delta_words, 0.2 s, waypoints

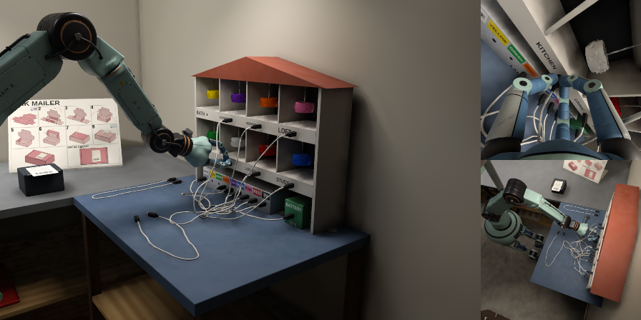R -44 323 1285, 72 40 56, 69 -46 -56, 5, tips 0 -14 146, 5 2 143, -6 11 145. Base. Camera 454, 0 24 97, 100 -1 0

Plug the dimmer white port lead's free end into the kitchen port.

R up 1 tipaway 0 open 18t500494501i512508504m490501501 B500500500
